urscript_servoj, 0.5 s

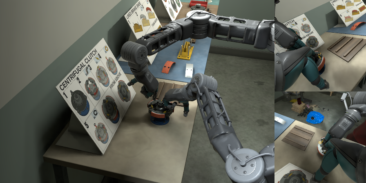R joints 90 35 -93 79 94 -106 -108, 561 -260 116, 30 -44 -85, -85 28 -44, 72, tips 15 -13 123, 15 105 124, 6 44 74, -10 40 66. L joints 59 5 -79 99 32 -70 57, 433 -209 56, -3 -18 -98, -81 58 -8, 56, tips 15 2 124, 15 -96 125, 6 -43 74, -10 -40 66. Torso joints 288. Base. Camera 656 793 802, -6 -84 -55, -100 7 1
servoj([1.5683, 0.6140, -1.6157, 1.3727, 1.6372, -1.8562, -1.8820]) # right
rq_move(64) # right
set_thumb([0.015, -0.013, 0.123]) # right
set_index([0.015, 0.105, 0.124]) # right
set_middle([0.006, 0.044, 0.074]) # right
set_ring([-0.010, 0.040, 0.066]) # right
servoj([1.0305, 0.0794, -1.3702, 1.7226, 0.5541, -1.2144, 0.9980]) # left
rq_move(105) # left
set_thumb([0.015, 0.002, 0.124]) # left
set_index([0.015, -0.096, 0.125]) # left
set_middle([0.006, -0.043, 0.074]) # left
set_ring([-0.010, -0.040, 0.066]) # left
set_torso([0.288])
set_base([0.000, 0.000, 0.0000])

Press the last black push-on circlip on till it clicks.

set_index([0.015, 0.106, 0.124]) # right
servoj([1.0295, 0.0910, -1.3663, 1.7490, 0.5561, -1.2290, 1.0035]) # left
set_index([0.015, -0.097, 0.126]) # left
set_middle([0.006, -0.044, 0.074]) # left
set_base([0.000, 0.000, 0.0001])
